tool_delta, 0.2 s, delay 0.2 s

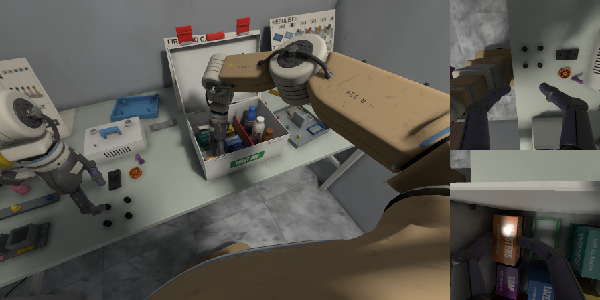R -40 528 380, -13 96 -27, -40 20 90, 38, tips 0 -61 146, 0 -6 135. L -293 393 170, 0 100 0, -38 0 92, 49, tips 0 33 146, 0 -32 146. Base. Camera 566, 0 80 61, 100 0 0

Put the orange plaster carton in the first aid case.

R498501508504498500485t500509501i500490492 L501500500500500500499t500500500i500500500 B500500500
